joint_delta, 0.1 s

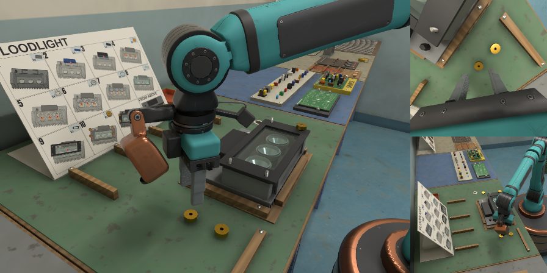R joints -63 15 91 0 74 -9, 396 660 74, 0 0 -100, -95 31 0, 44. Camera 86 911 388, 66 -59 -47, -65 -76 4

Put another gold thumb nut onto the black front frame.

R500507524500470560500
